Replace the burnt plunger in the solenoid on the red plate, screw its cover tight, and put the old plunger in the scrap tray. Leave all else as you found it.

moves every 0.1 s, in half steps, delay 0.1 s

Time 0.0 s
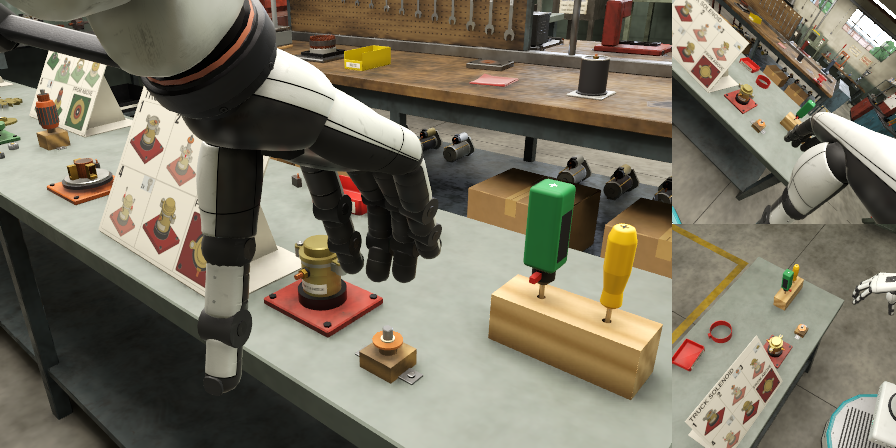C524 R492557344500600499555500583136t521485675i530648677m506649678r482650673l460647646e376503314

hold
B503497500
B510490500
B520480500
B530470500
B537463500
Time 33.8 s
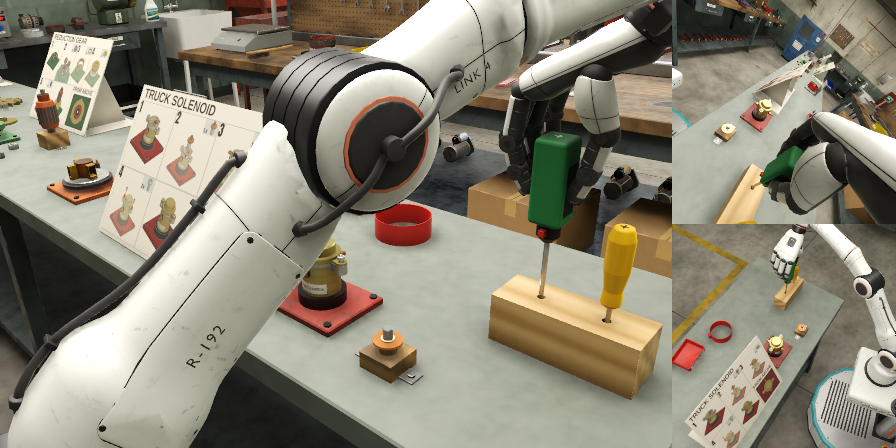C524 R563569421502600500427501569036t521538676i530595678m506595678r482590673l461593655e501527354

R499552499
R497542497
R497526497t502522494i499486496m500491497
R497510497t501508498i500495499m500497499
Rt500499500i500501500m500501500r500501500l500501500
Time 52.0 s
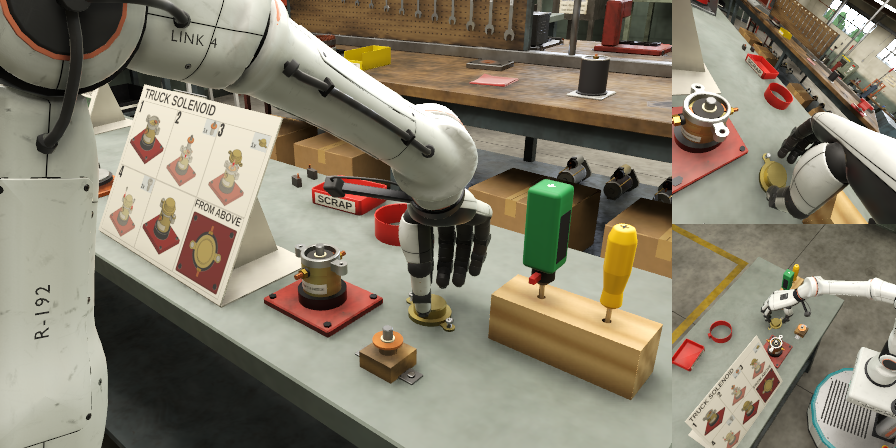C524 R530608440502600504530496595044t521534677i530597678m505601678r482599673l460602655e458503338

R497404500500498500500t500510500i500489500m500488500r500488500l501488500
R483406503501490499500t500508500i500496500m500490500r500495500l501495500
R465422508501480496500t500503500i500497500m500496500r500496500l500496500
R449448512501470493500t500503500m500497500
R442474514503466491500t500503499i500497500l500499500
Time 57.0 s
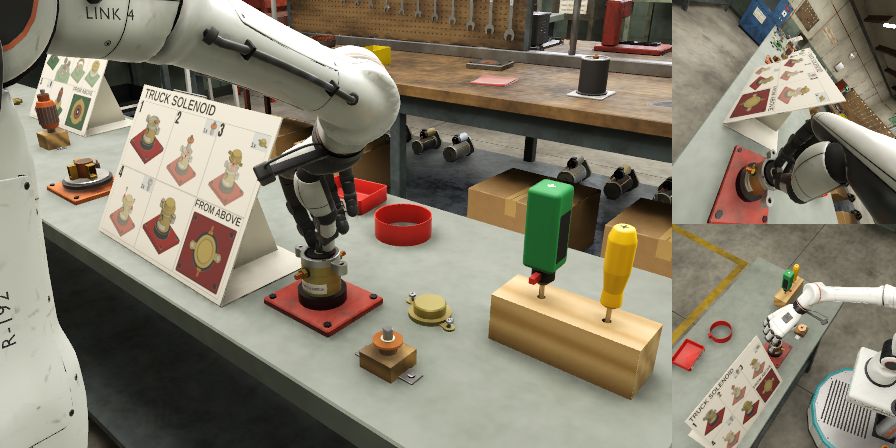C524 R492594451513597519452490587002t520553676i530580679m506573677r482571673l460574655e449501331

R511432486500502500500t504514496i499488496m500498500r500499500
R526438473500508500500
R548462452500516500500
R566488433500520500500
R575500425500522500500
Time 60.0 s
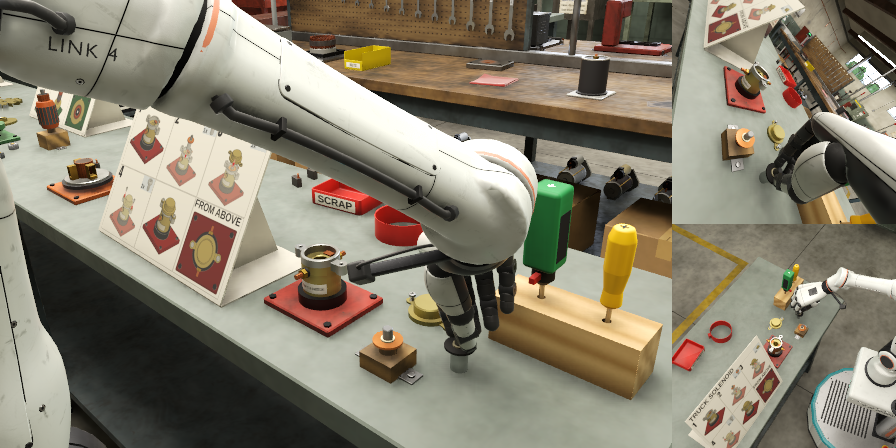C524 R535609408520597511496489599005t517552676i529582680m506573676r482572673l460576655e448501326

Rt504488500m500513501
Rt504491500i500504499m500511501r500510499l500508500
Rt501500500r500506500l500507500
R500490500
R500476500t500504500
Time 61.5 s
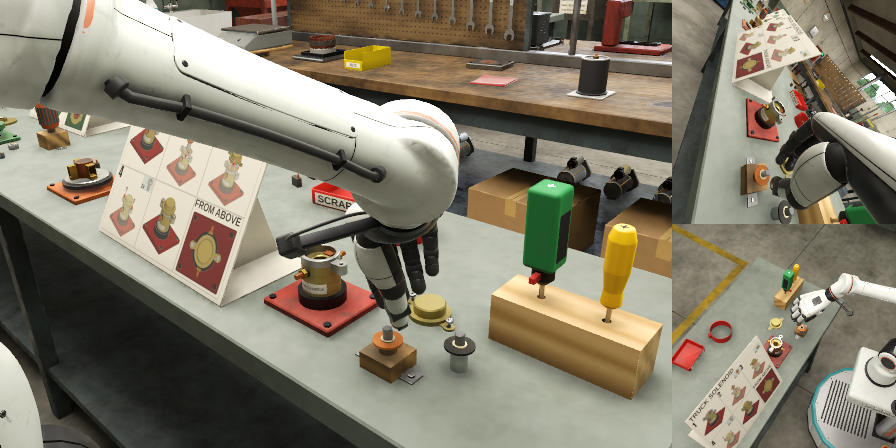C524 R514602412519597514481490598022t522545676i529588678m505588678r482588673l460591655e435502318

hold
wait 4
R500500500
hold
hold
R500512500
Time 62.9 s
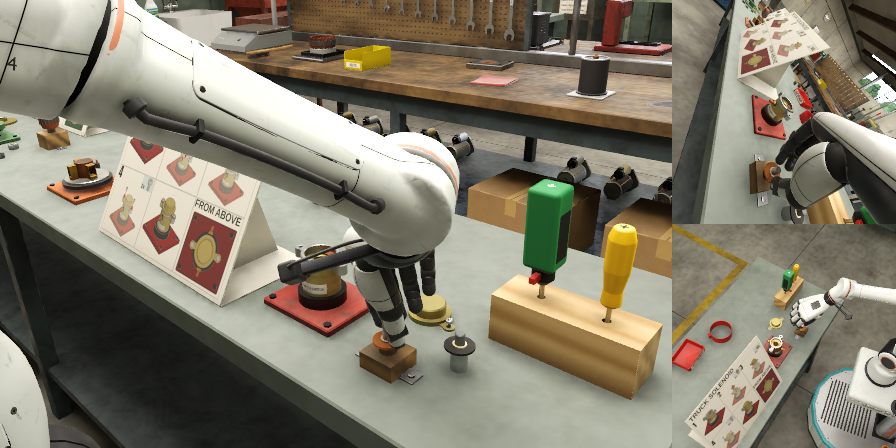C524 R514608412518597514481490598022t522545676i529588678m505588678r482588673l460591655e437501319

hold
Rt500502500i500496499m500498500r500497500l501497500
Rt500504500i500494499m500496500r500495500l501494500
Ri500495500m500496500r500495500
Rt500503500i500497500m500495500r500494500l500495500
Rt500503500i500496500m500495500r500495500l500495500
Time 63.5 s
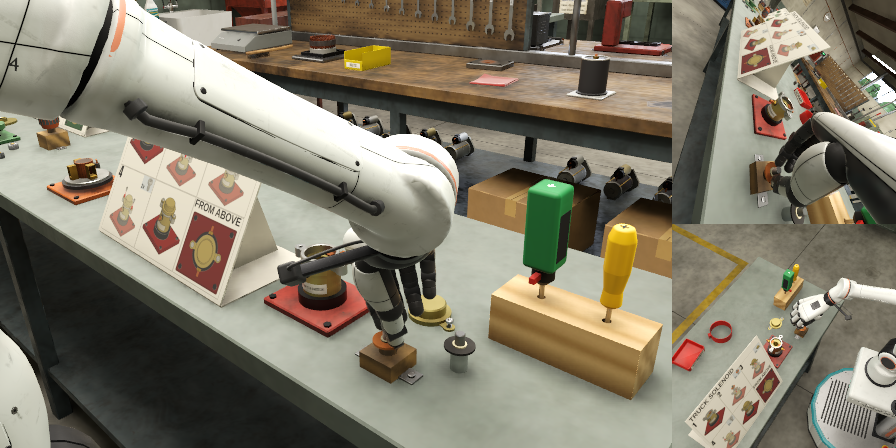C524 R514608412519597514481489598013t522549676i529583678m505583678r482582673l461585655e438501320

Rt500503500i500495500m500495500r500494500l500495500
Rt500499500m500495500r500494500l500495500
Ri500501500m500495500l500495500
Rm500495500l500497500
Rt500504499i500497499m500501500r500498500l500498500
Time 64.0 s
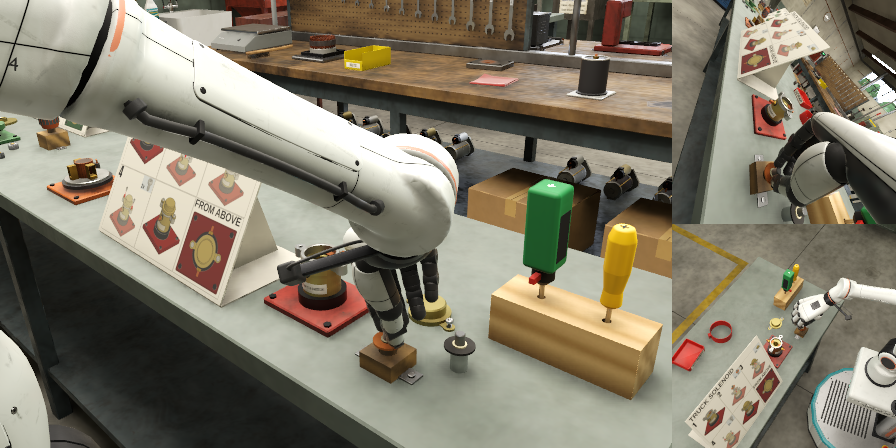C524 R514608412519597514481489598009t522548676i530581678m505575678r482574673l461577655e438501320

Rt500509498i500493498m500501499r500499500
Rt501513497i500491498m500500499l500499500
hold
Rt502513496i499491497r500499500
Ri499490497m500498500r500498500l500499500
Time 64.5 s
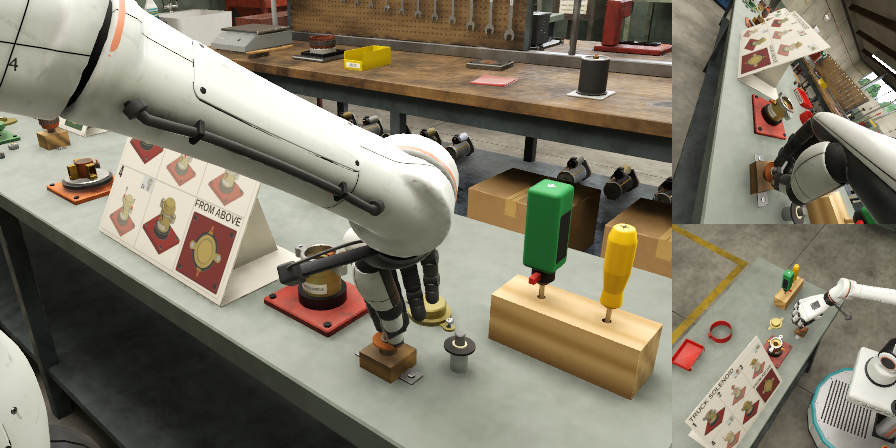C524 R514608412519597514481490598005t521551676i530580679m505575677r482573673l461576655e438501320

hold
Rl500499500
hold
R501488499
R501470499
R499448499
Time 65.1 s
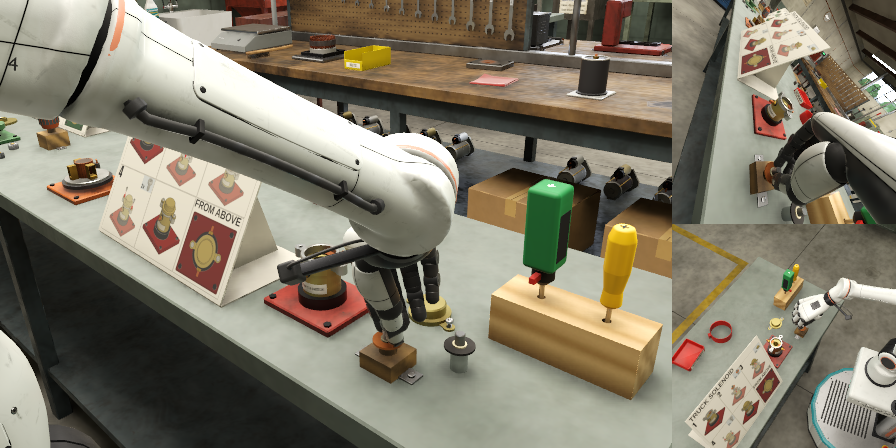C524 R514607412519597514481490598003t521552676i530580679m506573677r482572673l461575655e436502319

R497428500
R496412507500498500500
R491404519499494501500
R476422546499488501500
R462450572499484501500t502511497i499489496l500499500
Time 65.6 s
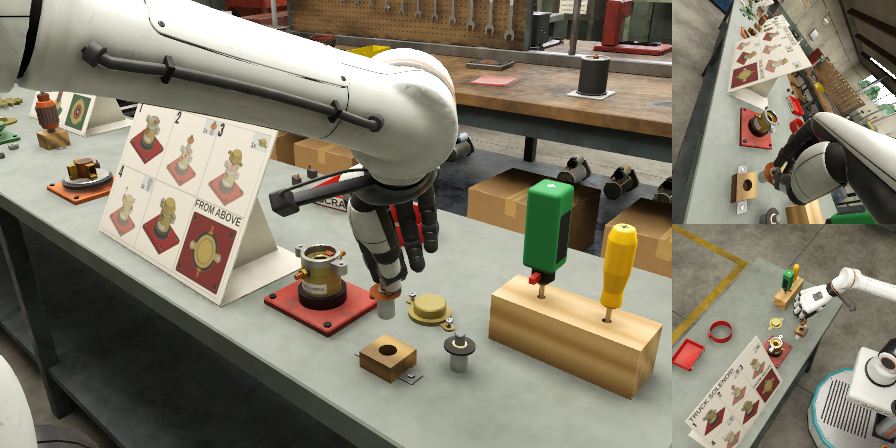C524 R512586415519597515478490597003t521552676i530580679m506573677r482572673l461575655e432502315

R453478587500480500500
R450490593501478501500
R448496595501478501500
R451498592503478500500
R454502580504480501500
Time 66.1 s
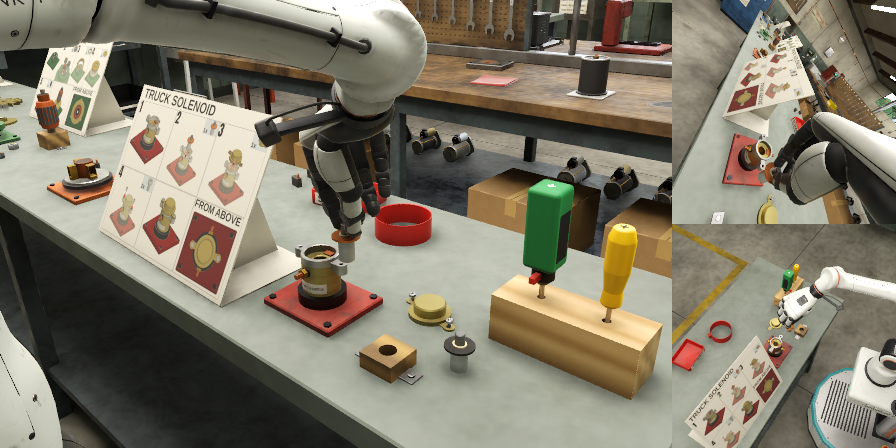C524 R499581439516598516461492592003t521552676i530580679m506573677r482572673l461574655e444501323

R463508565504484501500
R478516537
R490520516504496501500
R497516503
Rt503511497
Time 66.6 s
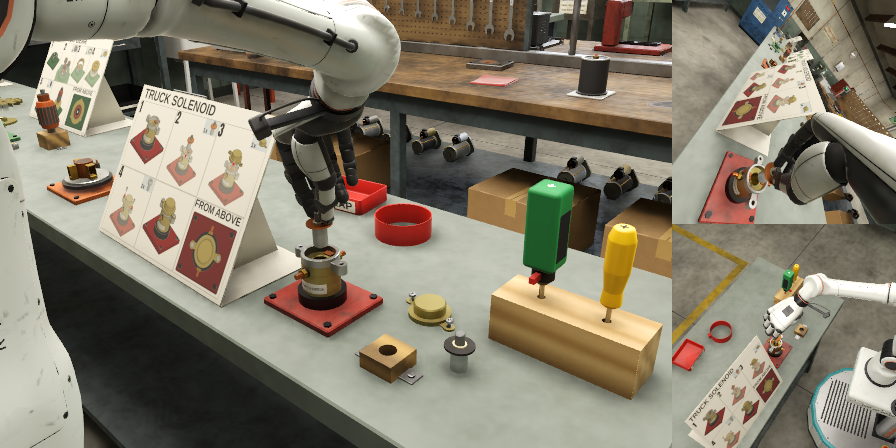C524 R492585451514597518452491587003t521552676i530580679m506573677r482572673l461574655e448501329

hold
hold
hold
R500510497
R500520497
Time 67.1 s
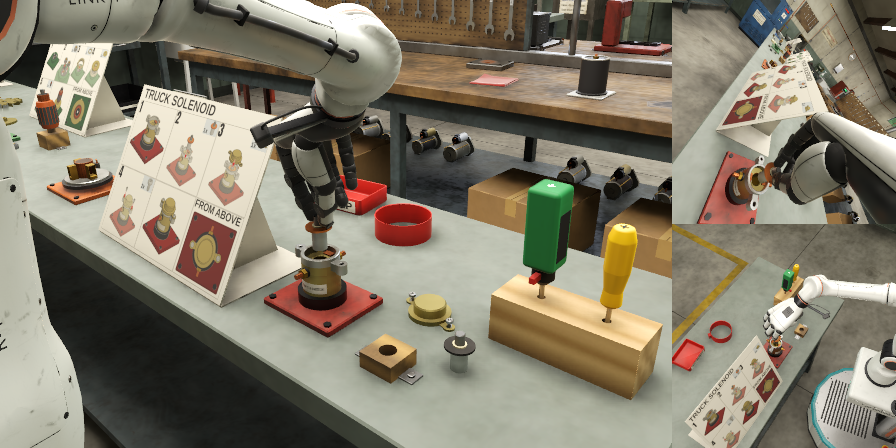C524 R492586451514597519452490587003t521552676i530580679m506573677r482572673l461574655e448501329

R499522499
R499518499
R500516497
R500520497
R500524497
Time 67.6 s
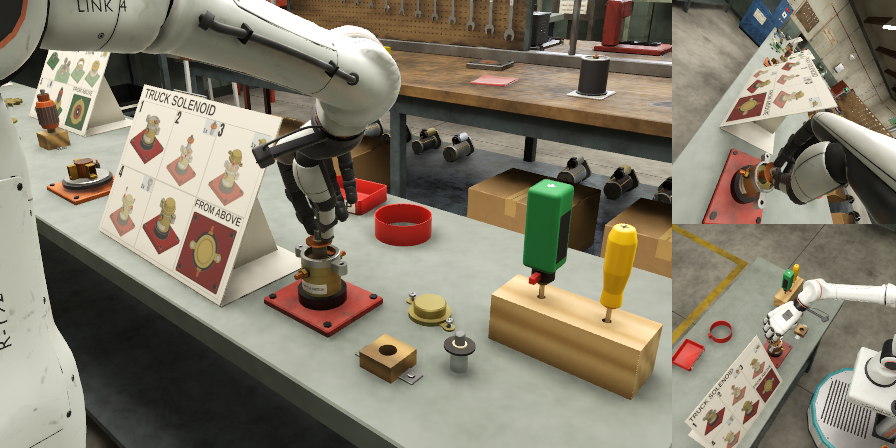C524 R492591451514597519452490587003t521552676i530580679m506573677r482572673l461574655e449501330

R499526499
R501520499
R500514497
R500506497
hold
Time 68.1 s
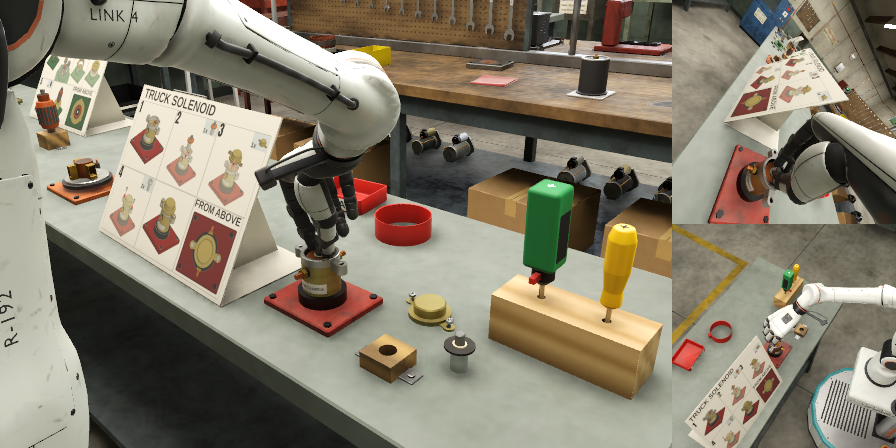C524 R492597451513597519452490587003t521552676i530580679m506573677r482572673l461574655e450501332

Rt504511497i499488496
hold
Rt503508498i499491497
Rt501503499i500497499
Rt500499500i500501500l500501500
Rt500499500i500501500m500502500r500502500l500502500
Rt500498500i500502500m500503500r500503500l500503500
Rt500497500i500502500m500504500r500504500l500503500
Rt501493500i500507499m500508500r500507500l500507500
Rt501491501i500507499m500510501r500510499l500509500
Rt501490501i500507499r500510500l500511500
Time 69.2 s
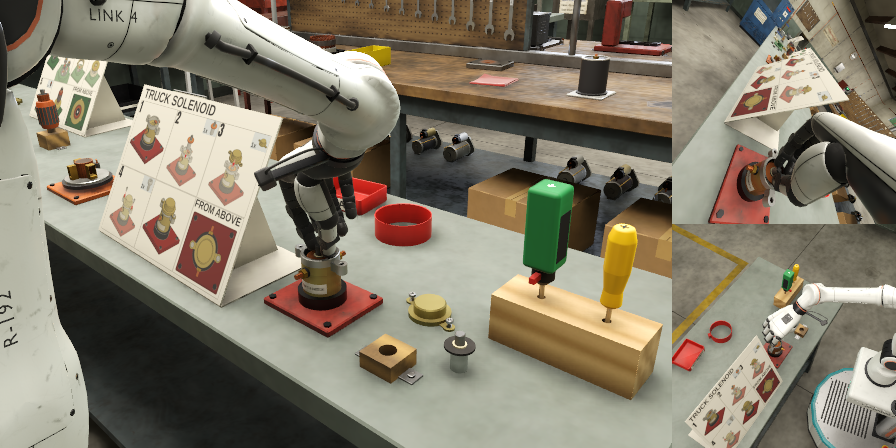C524 R492597451514597519452490587010t521550675i530584678m505580677r482578673l461580655e450501332

Rt501490502i500506500m500505501r500508500l500509500
R500500497t501489502i500505501l500505500
R500488497t500494502
R500472497t500494502i500506501
R501458499t500494501i500505501m500503500r500503500l500503500
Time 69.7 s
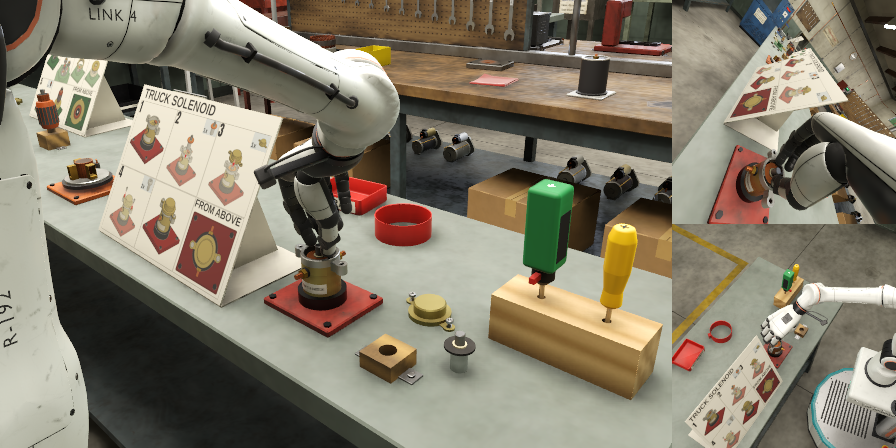C524 R492595451514597519452490587023t522544676i530590678m505587678r482587673l461590655e449501331

R506452497499504501500t500493500i500507500m500509500r500509500l500509500
R524464492499516504500t500492500i500507500m500512500r500512500l500512500
R545482488497526509500t500493500i500506500
R556496485496532510500m500505500r500505500l500505500
R556502485495534509500
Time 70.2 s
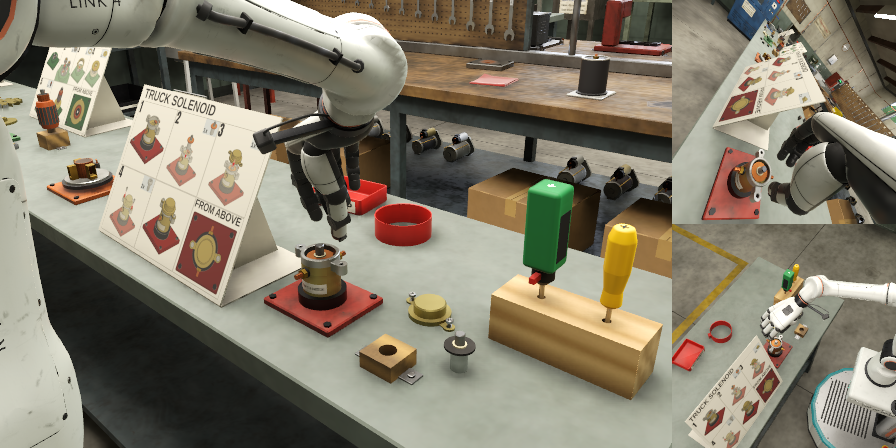C524 R499587449512598516464489593043t521534677i530599678m505599678r482599673l461602655e449501330

R556502485496534507500
R556502485496534507500
R556502485496534507500
R555502486494534506500
R556502485494534506500
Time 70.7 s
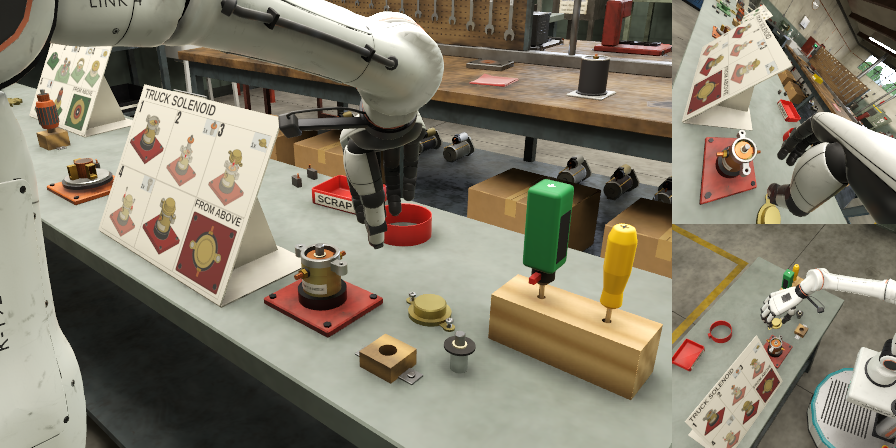C524 R514588445507599508497492600045t521533677i530599678m505600678r482600673l461603655e451501331

R555504483496532507500
R556512485497532506500
R555524486497532506500
R539554488496524504500
R524578492499514501500
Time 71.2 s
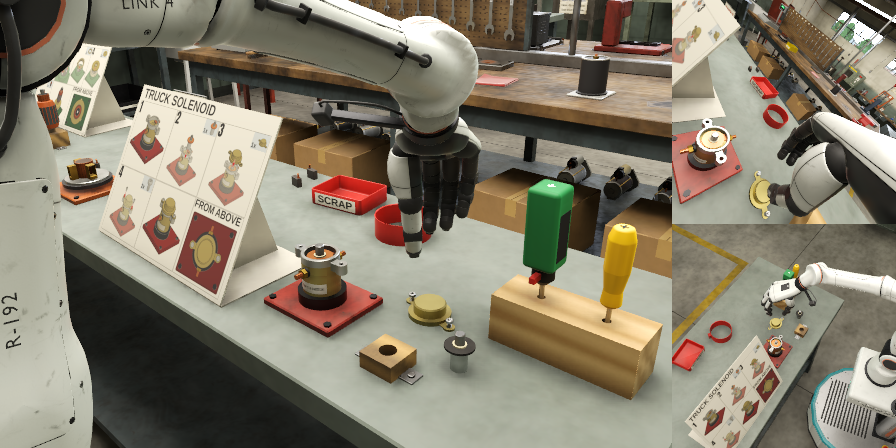C524 R528593441501600504527496596045t521533677i530599678m505600678r482600673l461603655e455502335

R508582497499506499500
R500568497
R497550497
R499534499
R499516499
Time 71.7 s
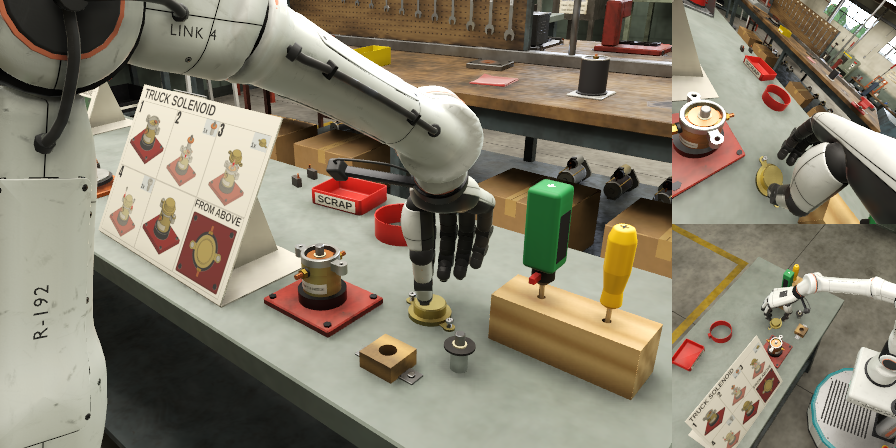C524 R530610440500600502531498595045t521533677i530599678m505600678r482600673l461603655e459503339

R499506499
hold
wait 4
R497498497
hold
hold
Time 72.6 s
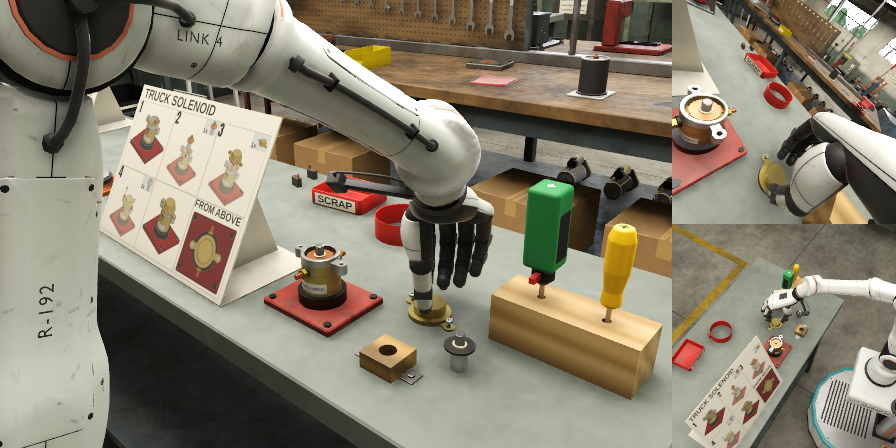C524 R530612440501600502531497595045t521533677i530599678m505600678r482600673l461603655e460503340

hold
R500512497
R500524497
R497528497
R499522499
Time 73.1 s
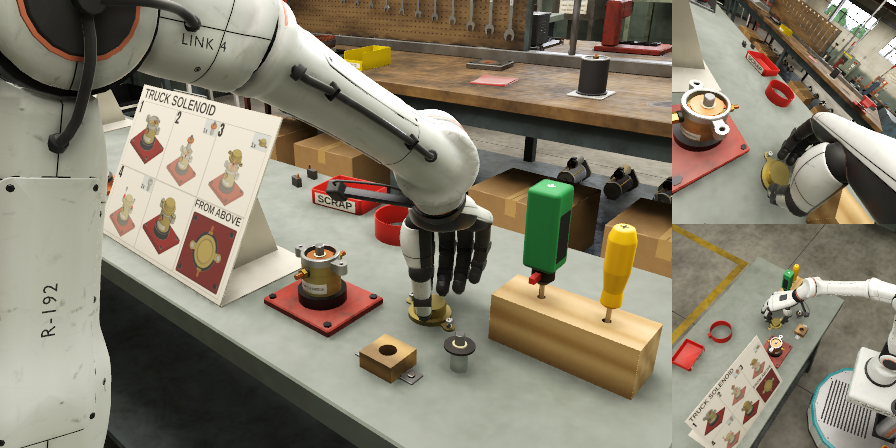C524 R530616440501600502530498595045t521533677i530599678m505600678r482600673l461603655e461504341

hold
R500504497
hold
Rt500505500i500497500m500499501r500497500l500497500
Rt500507500i500495500m500496501r500495500l500495500
Rt500502500i500495500r500495500l500495500
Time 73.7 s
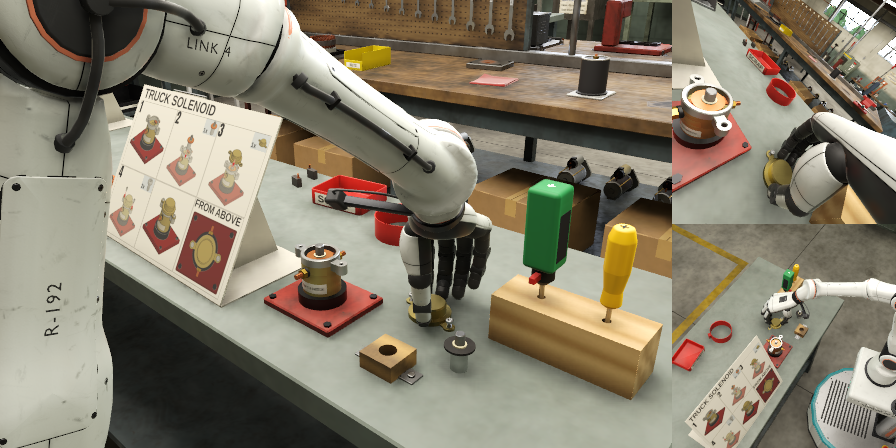C524 R530617441501600503530497595044t521534677i530598678m506599677r482599673l461602655e461504341

Ri500500499m500495500r500495500l500495500
Rt500509498i500496499m500499499r500496500l500496500
Rt501522495i500490498m500497499
Rt503533491i499484497m500494498
Rt503535490i499483496m500492498
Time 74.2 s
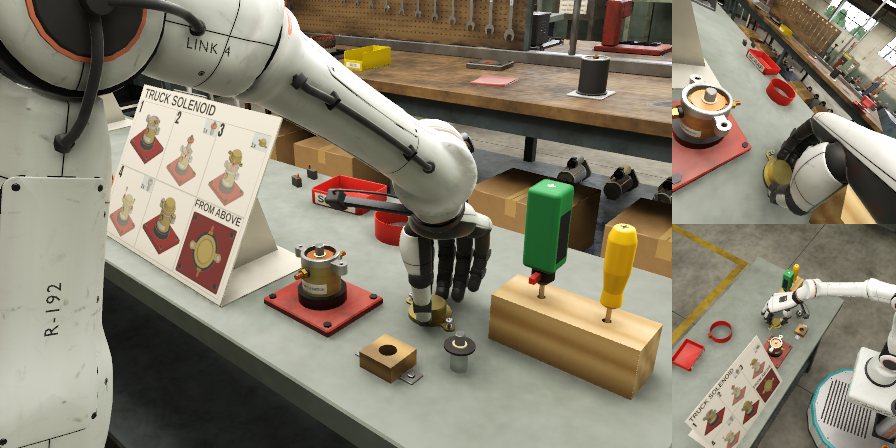C524 R530617440501600503530497595040t521536677i530597678m505597677r482592673l461595655e461504341

Ri499482495m501491498
Ri499480495r500499500
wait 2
R499492499
R497478497
R500460497
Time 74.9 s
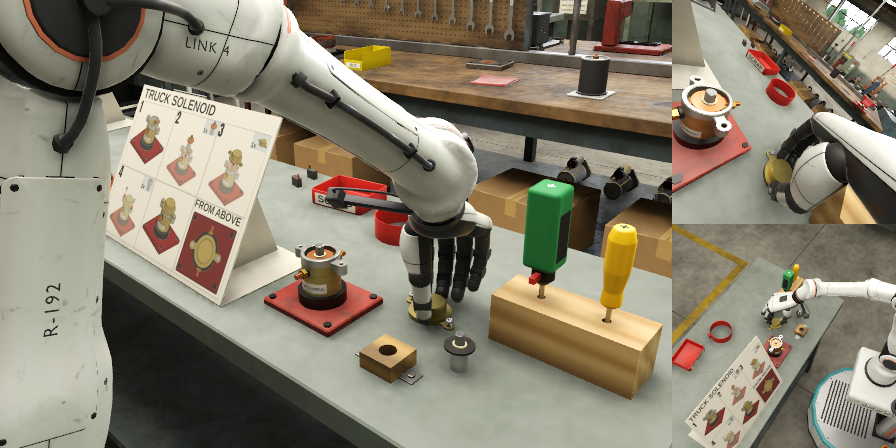C524 R530616440501600503531497595039t521538677i530598679m506598678r482591673l461595655e460504340

R500444497
R500424500
R497406500
R487398502500498500500
R473404505499494501500
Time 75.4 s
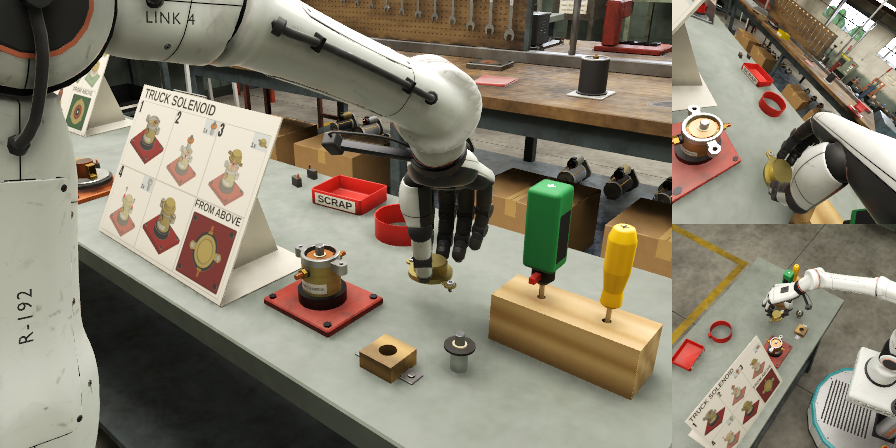C524 R529595441501600503530497595039t521538677i530598679m506598678r482591673l461595655e454502334

R442432514499488501500i499480494m500489496
R414464520500484500500
R399488525500480500500
R396496525499480501500
R402498525500480503500
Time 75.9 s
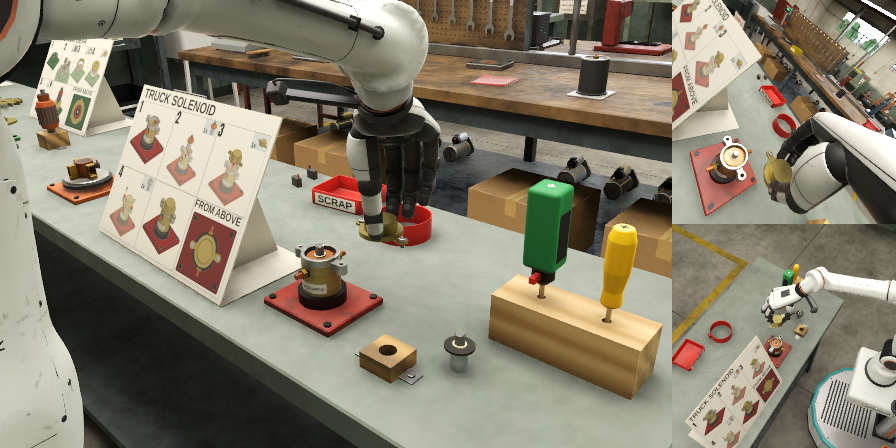C524 R507585446502600502516498599039t521538677i530597678m505598678r482591673l461595655e448501329

R409500521500482503500
R431508517501486501500
R456518511501492501500
R480526503502496504500
R496524499
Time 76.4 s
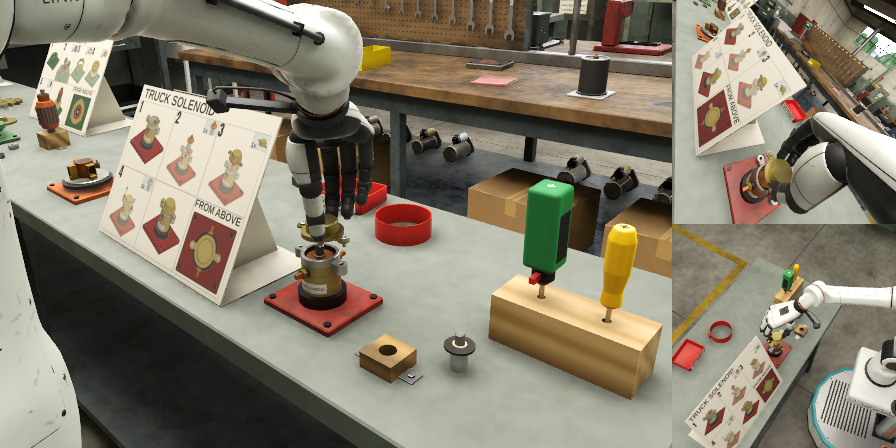C524 R491589450501600502505498600039t521538677i530597678m505598678r482591673l461595655e446501327

R500516497
R501506499
hold
hold
hold
R499506499500498500500
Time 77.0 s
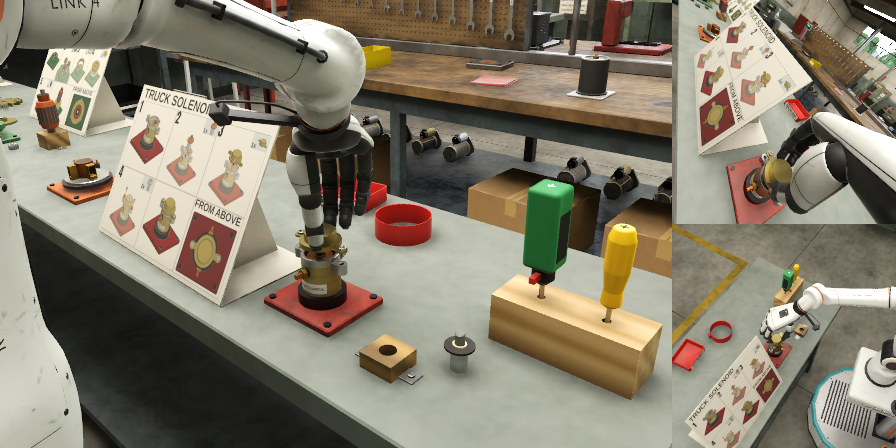C524 R491591450500600503505497600039t521538677i530597678m505598678r482591673l461595655e447501328

R496514499
R496510499500498500500
R499502499
hold
hold
hold
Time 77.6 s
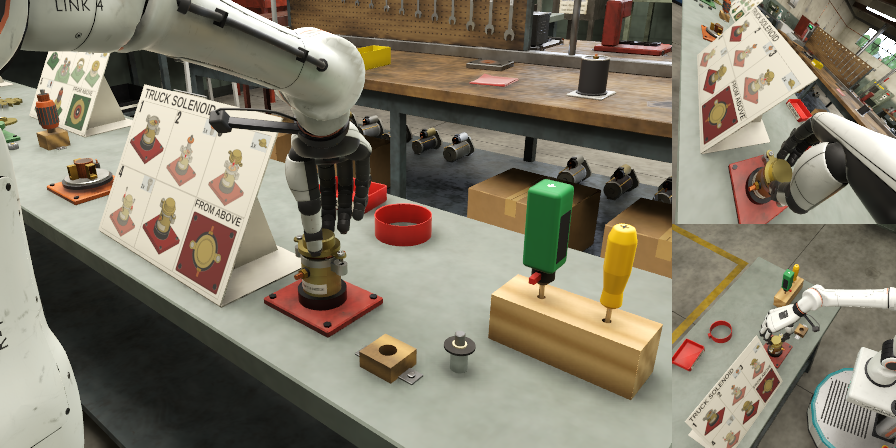C524 R491593450500600503504497600039t521538677i530597678m505598678r482591673l461595655e447501328

hold
R501500499
R501502499
R500504497
R499506499
R500506500
R501508499
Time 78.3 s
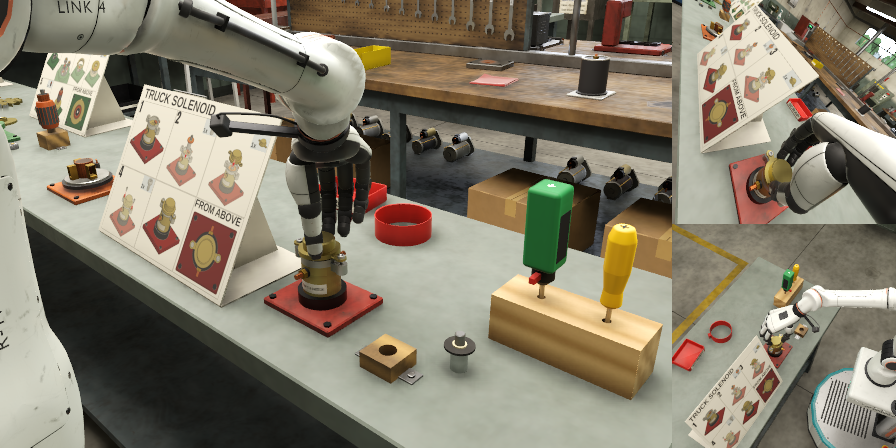C524 R491595450500600503504497600039t521538677i530597678m505597678r482591673l461595655e447501329

R503508497
hold
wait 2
R499502499t502516496i499490498m501495499
Rt500501500i500499500m500499500
Rt500499500i500501500m500501500r500501500l500501500
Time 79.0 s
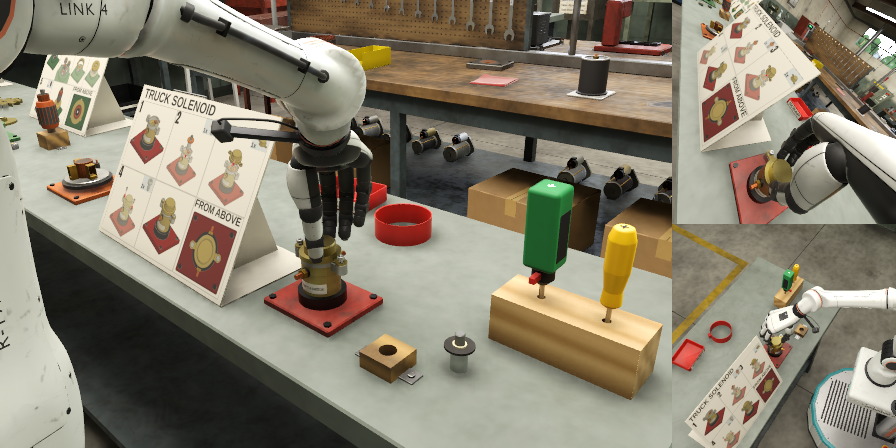C524 R491596450500600503504497600040t522536677i530598679m505597678r482591673l461595655e448501329

Rt500499500i500502500m500502500r500502500l500502500
Rt500499500i500502500m500503500r500503500l500503500
Rt500498500i500503500m500503500r500504500l500504500
Rt500492499i500506499m500509500r500512500l500511500
Rt500491499i500504499m500510500
R501500499t500494500i500502500m501509501
Rt500499500m501501501
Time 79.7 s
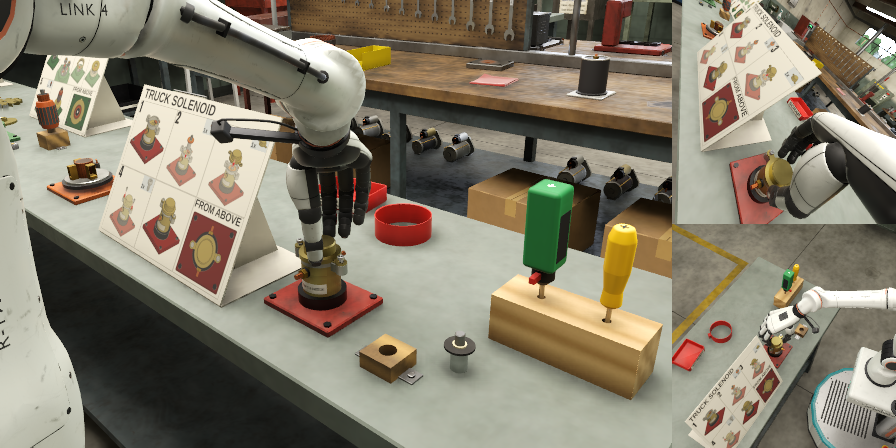C524 R491596450500600503504497600058t521527676i530604678m505608677r482604673l461607655e448501329

R501488499t500499500i500503500m500499500r500503500l500504500
R500472497m500498500r500503500
R507456493500496500500
R522448483500488500500
R540456469500480500500
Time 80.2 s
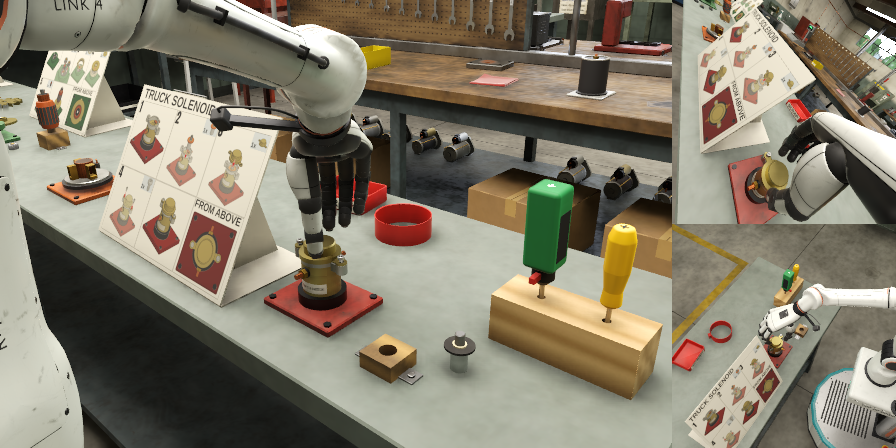C524 R492590449500600503501497600060t521526676i530607678m506607678r482608673l461611655e447501328

R558474456499472499500
R570488447499466499500
R576490443499462499500
R579490440499462499500
R585492437497462500500
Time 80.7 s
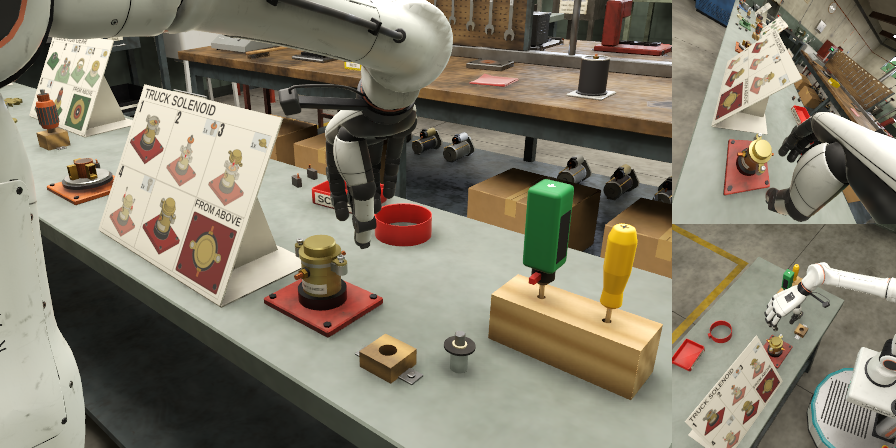C524 R509584437501600503472497596060t521526676i530607678m506607678r482608673l461611655e453502332

R586492436497466500500
R588492434497468500500
R589490433496470499500
R589492433496470499500
R586492439496470499500
